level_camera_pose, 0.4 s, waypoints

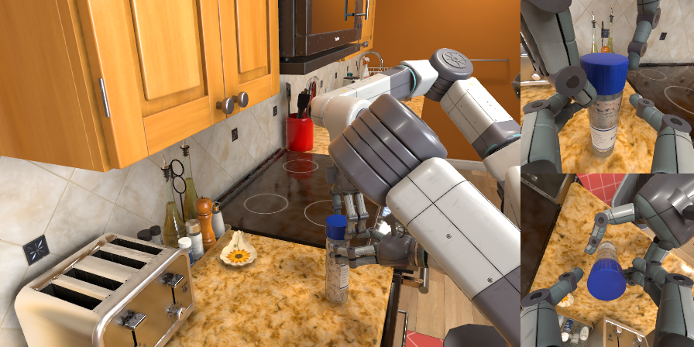R 169 410 704, 1 100 0, 19 0 -98, 69, tips 0 -43 145, 12 43 147, -12 43 147. L 168 458 700, -79 20 57, 59 0 81, 63, tips 0 41 146, 12 -39 146, -12 -39 147. Camera 610, -1 38 93, 100 4 0
R542603426501600500519500402069t500500500i500500500m500500500 L542615425421520557559500581063t500500500i500500500m500500500

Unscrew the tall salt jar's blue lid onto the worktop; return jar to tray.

R541603426501600500520500402064t500504500i500496500m500496500 L541615425421520557559500581057t500496500i500504500m500504500
